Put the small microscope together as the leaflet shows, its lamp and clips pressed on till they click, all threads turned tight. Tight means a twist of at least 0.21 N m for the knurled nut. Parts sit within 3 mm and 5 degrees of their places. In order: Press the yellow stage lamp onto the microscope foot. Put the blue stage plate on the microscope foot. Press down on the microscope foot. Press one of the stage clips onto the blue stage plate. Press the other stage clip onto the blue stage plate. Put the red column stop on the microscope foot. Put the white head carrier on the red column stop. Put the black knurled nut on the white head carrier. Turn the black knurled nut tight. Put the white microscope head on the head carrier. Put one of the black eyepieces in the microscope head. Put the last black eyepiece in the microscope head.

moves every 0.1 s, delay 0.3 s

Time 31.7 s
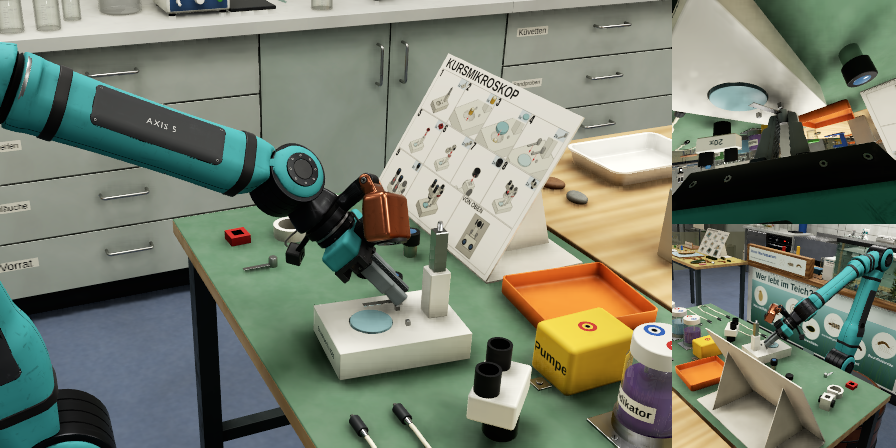C525 R524656517571570490515500599014

R500507499
R499507499
R499509499
R499511499
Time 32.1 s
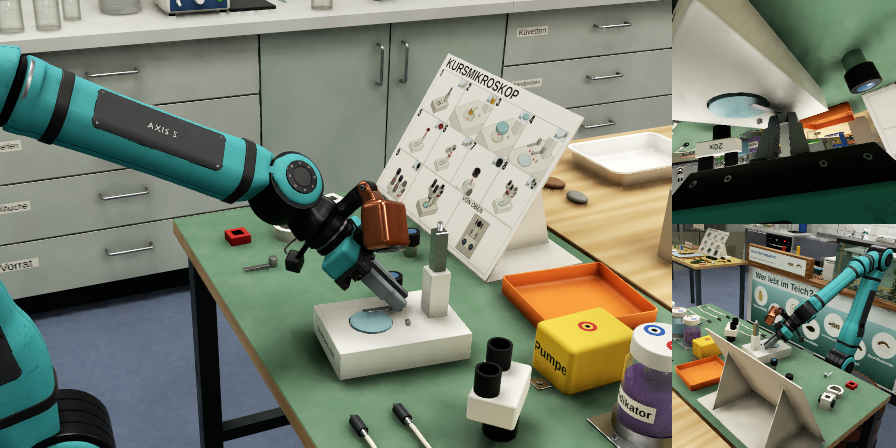C525 R524657517571569490515499599014

R500513499
R500499499500500501500
hold
hold
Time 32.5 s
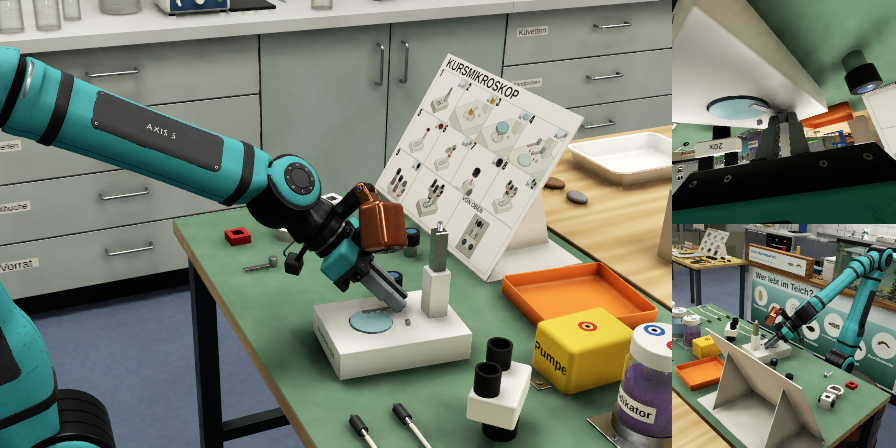C525 R524658517572568490514499599014

hold
hold
hold
R500496499
